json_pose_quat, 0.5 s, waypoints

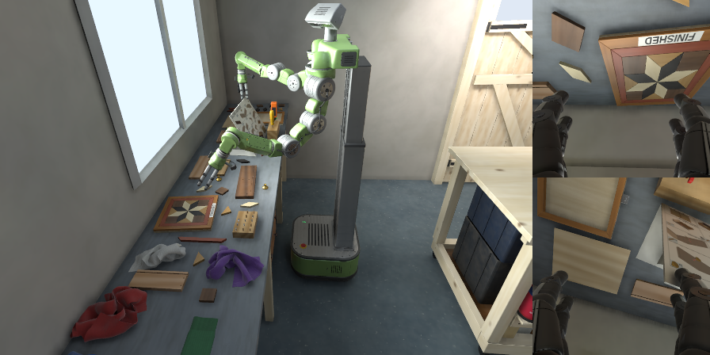R 612 -534 1086, 4 -6 -100, -34 94 -7, 126, tips 19 -74 146, 18 75 146, -18 74 147, -18 -74 147. L 602 459 971, 56 0 -83, 0 100 0, 126, tips 18 74 147, 18 -74 147, -18 -74 147, -18 74 147. Base. Camera 124 1699 1729, 13 -85 -51, -99 -13 -5
{"right": {"position": [0.612, -0.534, 1.086], "rotation": [0.015, -0.172, 0.984, -0.034], "gripper": 0.126, "thumb": [0.019, -0.074, 0.146], "index": [0.018, 0.075, 0.146], "middle": [-0.018, 0.074, 0.147], "ring": [-0.018, -0.074, 0.147]}, "left": {"position": [0.602, 0.459, 0.971], "rotation": [0.295, 0.000, 0.955, 0.002], "gripper": 0.126, "thumb": [0.018, 0.074, 0.147], "index": [0.018, -0.074, 0.147], "middle": [-0.018, -0.074, 0.147], "ring": [-0.018, 0.074, 0.147]}, "base": [0.000, 0.000, 0.000]}

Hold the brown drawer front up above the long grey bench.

{"right": {"position": [0.606, -0.535, 1.123], "rotation": [0.024, -0.171, 0.984, -0.038], "index": [0.018, 0.074, 0.147], "middle": [-0.018, 0.074, 0.146]}, "left": {"position": [0.603, 0.459, 0.971]}}
